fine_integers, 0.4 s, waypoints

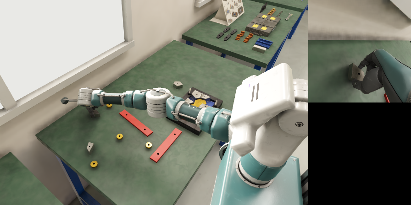R 754 -306 867, -1 0 -100, 47 -88 0, 16, tips 15 26 124, 15 69 125, 7 44 65, -10 40 58, -21 40 52. Base. Camera 177 309 1696, 26 -67 -69, -92 -38 2
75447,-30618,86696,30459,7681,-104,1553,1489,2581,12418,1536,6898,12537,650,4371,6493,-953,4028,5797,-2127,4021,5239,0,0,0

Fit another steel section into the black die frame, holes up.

75417,-30665,86929,30462,7683,-103,58,1683,4281,11917,1765,5188,12035,651,4501,6273,-1022,4283,5585,-2110,4079,5173,8,-4,2
